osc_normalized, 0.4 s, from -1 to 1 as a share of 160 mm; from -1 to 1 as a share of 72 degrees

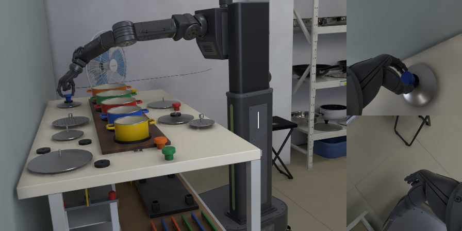R 276 -276 442, 27 72 -64, 10 -68 -73, 81, tips 13 -10 103, 18 89 104, 3 90 105, -11 90 102, -24 88 86. L 356 733 908, 0 0 -100, 12 -99 0, 36, tips 13 -15 104, 20 -63 105, 5 -63 105, -8 -34 56, -18 -33 50. Base. Camera -1333 1123 1177, 84 -48 -24, -51 -86 -6

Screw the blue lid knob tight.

[0.000, 0.000, 0.000, 0.000, 0.000, 0.000, -1.00, 0.000, 0.000, 0.000, 0.000, 0.000, 0.000, 0.000, 0.000, 0.000, 0.000, 0.000, 0.000, 0.000, 0.000, 0.000, -0.001, -0.004, 0.003, -0.001, 0.005, 0.063, 0.60, 0.000, -0.011, 0.001, 0.000, 0.011, 0.000, 0.000, 0.008, 0.001, 0.000, 0.000, 0.000, 0.000, 0.000, 0.000, 0.000, 0.000, 0.000]
